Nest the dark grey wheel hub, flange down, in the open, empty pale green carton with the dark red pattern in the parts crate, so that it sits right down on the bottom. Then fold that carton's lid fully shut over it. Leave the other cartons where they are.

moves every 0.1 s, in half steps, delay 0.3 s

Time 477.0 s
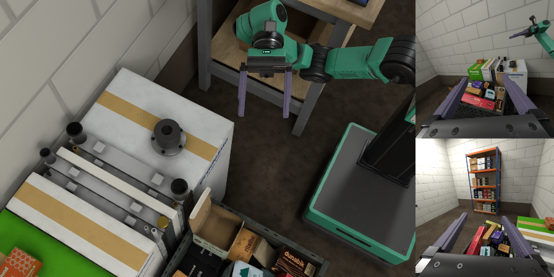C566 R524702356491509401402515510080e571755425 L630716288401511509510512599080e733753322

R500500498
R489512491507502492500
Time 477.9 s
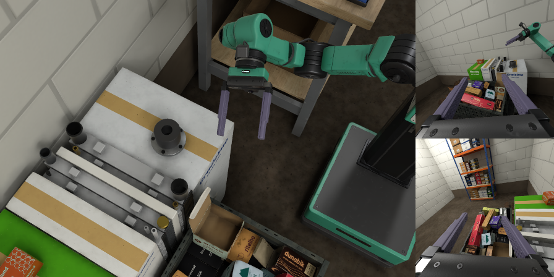C566 R504728347483550415417540540080e562745424 L630717288401511509510511599080e733754322

R398604654573584483500e472432498
R426560650559570494500e482446501
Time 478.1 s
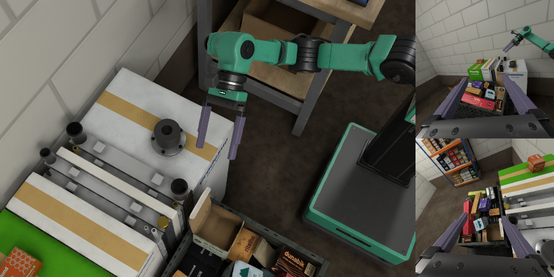C566 R490747353475576440439536571080e557737423 L630716288401511509510511599080e733754322

R455526613540550501500e488464499
R480508561520526501500
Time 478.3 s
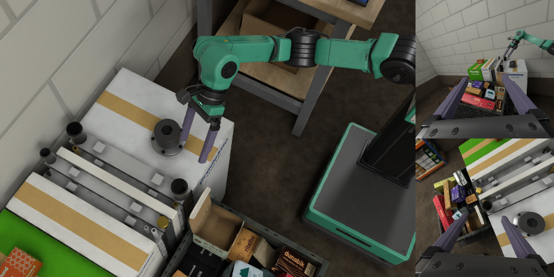C566 R478759369468590471466518593080e554730423 L630716289401511509510512599080e733753322

hold
hold
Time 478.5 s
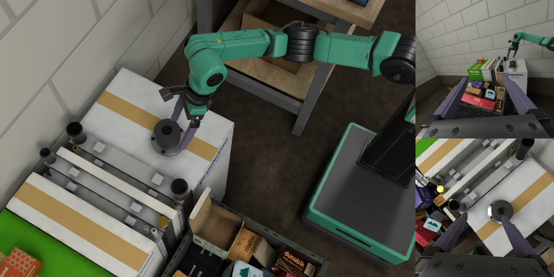C566 R473763381466594492485503599080e553726423 L630716289401511509510512599080e733754322

hold
hold
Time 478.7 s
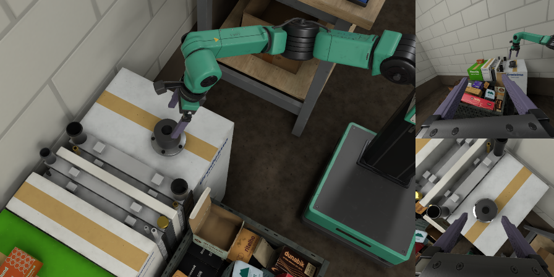C566 R472763384465594495489501599080e553726423 L630716289401511509510512599080e733754322

R502496502
R504494502
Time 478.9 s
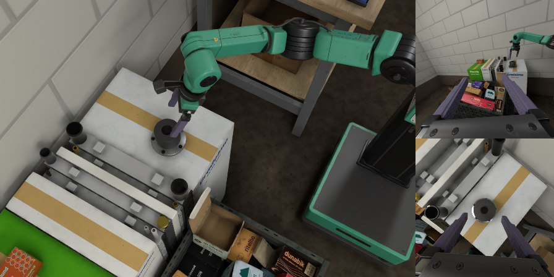C566 R472763384465594496489500599080e553726423 L630716289401511509510512599080e733754322

hold
R504498500
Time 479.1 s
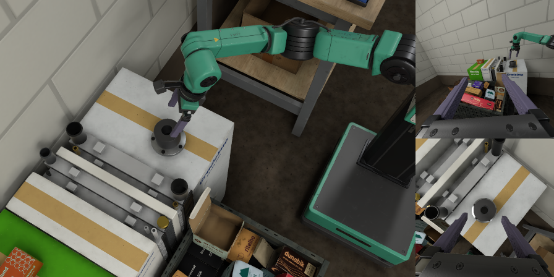C566 R472763384465594496489500599080e553726423 L630716289401511509510512599080e733754322

hold
hold
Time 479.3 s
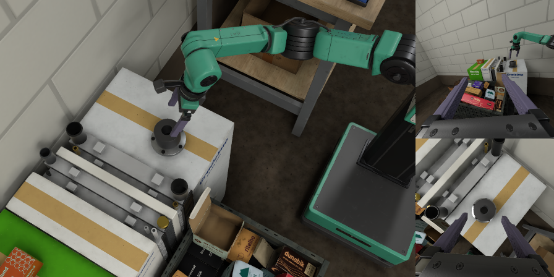C566 R472763384465594496489500599080e553726423 L630716289401511509510512599080e733754322

R498516500
R492534499
R488548499
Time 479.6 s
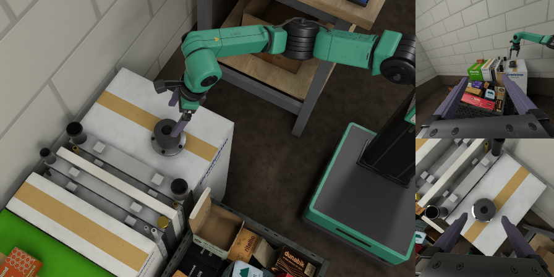C566 R472763384465594496489500599080e553726423 L630716289401511509510512599080e733754322

R486552497
R486548497
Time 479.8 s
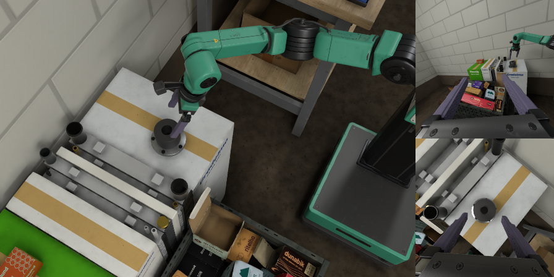C566 R471767384465594496489500599080e553726423 L631716289401511509510512599080e733754322

R488542499
R490538499
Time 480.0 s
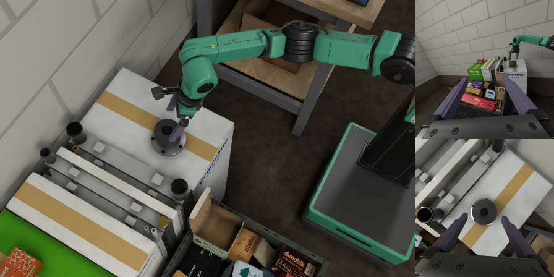C566 R470773383465594496489500599080e553728421 L630716289401511509510512599080e733754322

R488536499
R488532499
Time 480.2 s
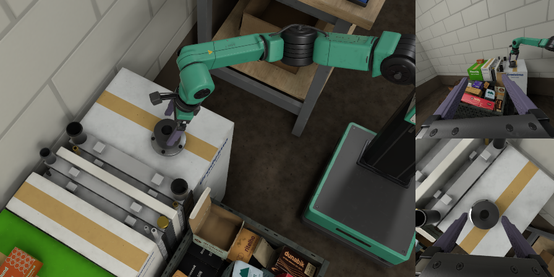C566 R468777383465594496489500599080e552729420 L630716289401511509510512599080e733754322

R490528499
R496516500
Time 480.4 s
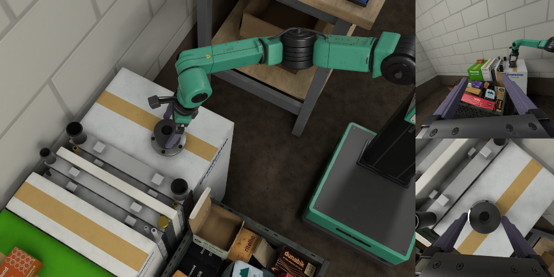C566 R467782383465594496489500599080e552730418 L630716289401511509510512599080e733754322

hold
hold
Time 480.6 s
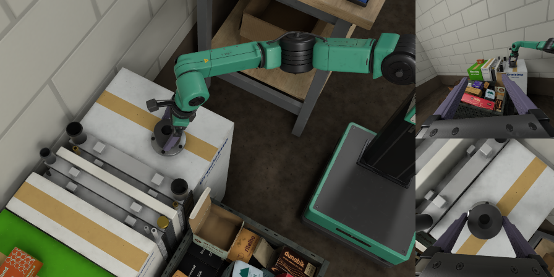C566 R465785383465594496489500599080e552731416 L630716289401511509510512599080e733754322

R502496502502500502460
R502496500502500500460
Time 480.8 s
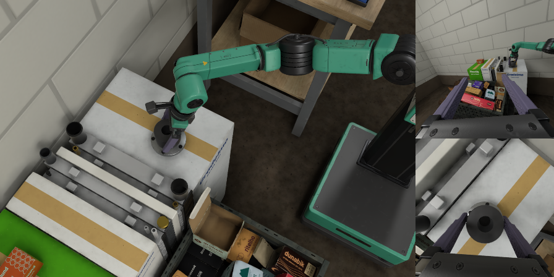C566 R465786383465594496489500599080e552732416 L630716289401511509510512599080e733754322

R502496500500500500460
R502496500498500500490
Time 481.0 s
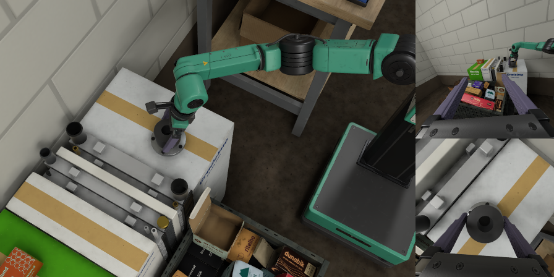C566 R465786383465593496489500599080e552732416 L630716289401511509510512599080e733754322

R502496500498500500490
R502496500500500500490
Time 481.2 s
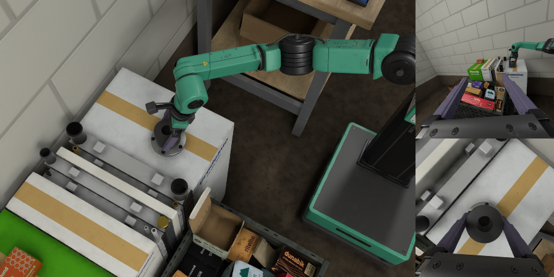C566 R465786383465594497489499599073e552731416 L630716289401511509510512599080e733754322

hold
hold
hold
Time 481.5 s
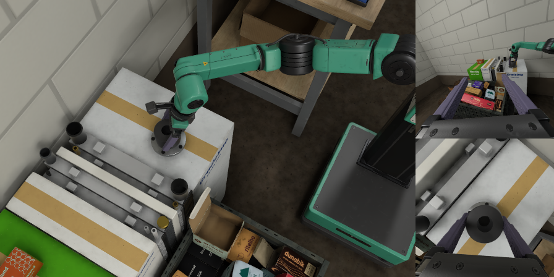C566 R465786383465594496489500599074e552731416 L630716289401511509510512599080e733754322

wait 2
R504482498
R506466496
R510440493
R521418489e499482512
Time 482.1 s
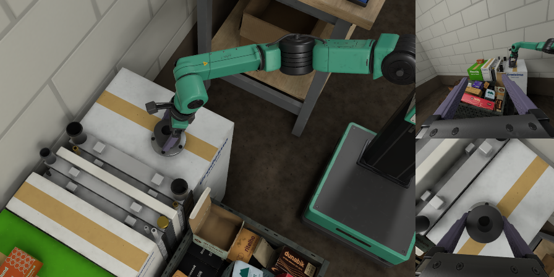C566 R465786383465594496489500599074e552731416 L630716289401511509510512599080e733754322

R539406481498498502500e503484518
R554416469498496502500
